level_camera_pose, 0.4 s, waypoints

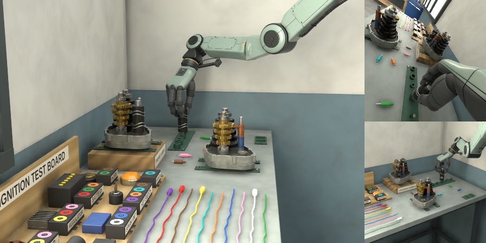R 2 352 1844, 0 100 0, -59 0 -81, 25, tips 20 33 148, 32 78 150, 8 78 150, -13 51 67. Base. Camera 457, 0 21 98, 100 0 0
R500588711500600500441500419025t500500500i500500500m500500500r500500500 B500500500

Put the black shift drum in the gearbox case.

R523578684500600500441500419010t507547478i495474490m498476489
